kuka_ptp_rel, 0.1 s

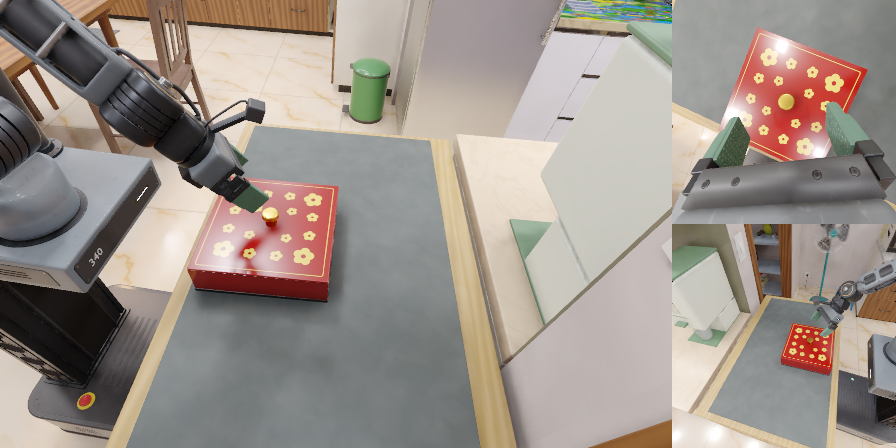R joints 3 1 133 -129 -27 -81, 456 42 196, 46 32 -83, 58 -81 1, 94. Torso joints 523. Camera 647 -380 599, -6 66 -75, 99 14 5

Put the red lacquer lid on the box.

PTP_REL {A1 0.45, A2 -1.02, A3 0.39, A4 -0.68, A5 -0.66, A6 0.44}
